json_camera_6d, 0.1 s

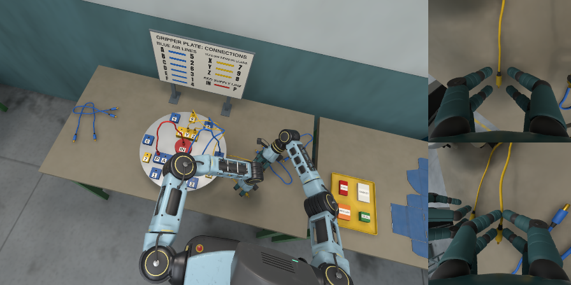R 208 108 1166, -50 59 63, 34 -53 78, 0, tips 18 -3 130, 19 12 130, -19 11 130, -19 -11 130. L 141 207 1130, -7 41 91, 75 -58 32, 23, tips 19 20 131, 19 -19 131, -19 -20 131, -19 20 131. Base. Camera 1939, 7 -41 -91
{"right": {"position": [0.208, 0.108, 1.166], "rotation": [-0.793, -0.605, -0.066, 0.341, -0.532, 0.775], "gripper": 0.000, "thumb": [0.018, -0.003, 0.130], "index": [0.019, 0.012, 0.130], "middle": [-0.019, 0.011, 0.130], "ring": [-0.019, -0.011, 0.130]}, "left": {"position": [0.141, 0.207, 1.130], "rotation": [-0.658, -0.702, 0.271, 0.750, -0.580, 0.318], "gripper": 0.023, "thumb": [0.019, 0.020, 0.131], "index": [0.019, -0.019, 0.131], "middle": [-0.019, -0.020, 0.131], "ring": [-0.019, 0.020, 0.131]}, "base": [0.000, 0.000, 0.000]}

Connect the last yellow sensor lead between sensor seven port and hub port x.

{"right": {"position": [0.208, 0.108, 1.166], "rotation": [-0.793, -0.605, -0.066, 0.341, -0.531, 0.775], "gripper": 0.000, "thumb": [0.018, 0.018, 0.117], "index": [0.019, -0.019, 0.111], "middle": [-0.019, -0.019, 0.111], "ring": [-0.019, 0.018, 0.111]}, "left": {"position": [0.140, 0.211, 1.138], "rotation": [-0.659, -0.702, 0.271, 0.749, -0.581, 0.318], "gripper": 0.024, "thumb": [0.019, 0.020, 0.131], "index": [0.019, -0.020, 0.131], "middle": [-0.019, -0.020, 0.131], "ring": [-0.019, 0.020, 0.131]}, "base": [0.000, 0.000, 0.000]}
